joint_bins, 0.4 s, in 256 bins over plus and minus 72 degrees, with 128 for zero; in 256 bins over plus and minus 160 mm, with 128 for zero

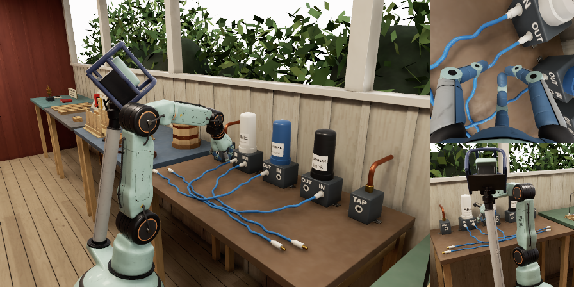R joints -10 -14 106 7 45 62, 477 99 118, 46 20 -86, 52 -85 9, 19, tips 0 -36 146, 12 7 147, -2 1 143. Torso joints 24. Base. Camera -387 -959 607, 58 76 -29, 79 -61 -2

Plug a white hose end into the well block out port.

107 128 131 135 132 104 35 128 128 128 128 128 128 128 128 128 128 128 128 128
